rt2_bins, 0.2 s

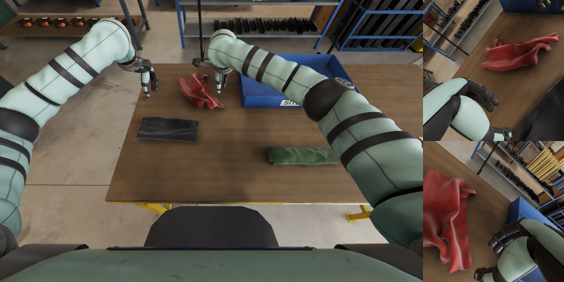R 606 -34 121, -15 6 -99, 94 -29 -16, 36, tips 13 15 105, 17 64 105, 3 64 105. L 549 213 152, -28 2 -96, -94 18 28, 36, tips 12 -14 104, 18 -63 105, 3 -63 105. Base. Head 0 55. Camera 101 1 556, 51 0 -86, 0 -100 0

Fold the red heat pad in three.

0 132 130 120 125 118 107 140 128 128 128 128 128 128 128 128 128 123 142 127 126 121 117 141 128 128 128 128 128 128 128 128 128 128 128 128 128 128
